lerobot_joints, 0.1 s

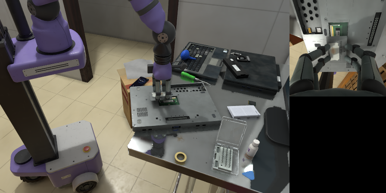R joints 58 46 15 102 -19 34 75, 397 -365 777, 0 1 -100, -30 -96 -1, 36, tips 18 -26 146, 18 26 146, -18 26 146, -18 -28 146. Torso joints 504. Camera 86 -945 1311, 30 71 -64, 92 -39 -1
{"j1.pos": 58.2, "j2.pos": 46.4, "j3.pos": 14.6, "j4.pos": 102.3, "j5.pos": -18.6, "j6.pos": 33.9, "j7.pos": 74.8, "grip.pos": 29, "thumb_x.pos": 18.4, "thumb_y.pos": -26.2, "thumb_z.pos": 145.8, "index_x.pos": 18.4, "index_y.pos": 26.0, "index_z.pos": 145.9, "middle_x.pos": -18.4, "middle_y.pos": 26.1, "middle_z.pos": 145.9, "ring_x.pos": -18.4, "ring_y.pos": -28.2, "ring_z.pos": 146.4, "t1.pos": 504.2}

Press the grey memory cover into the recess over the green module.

{"j1.pos": 56.5, "j2.pos": 48.1, "j3.pos": 13.8, "j4.pos": 99.5, "j5.pos": -18.5, "j6.pos": 34.7, "j7.pos": 75.9, "grip.pos": 17, "thumb_x.pos": 18.4, "thumb_y.pos": -23.2, "thumb_z.pos": 145.1, "index_x.pos": 18.4, "index_y.pos": 18.8, "index_z.pos": 144.3, "middle_x.pos": -18.4, "middle_y.pos": 19.5, "middle_z.pos": 144.3, "ring_x.pos": -18.4, "ring_y.pos": -19.1, "ring_z.pos": 144.5, "t1.pos": 504.1}
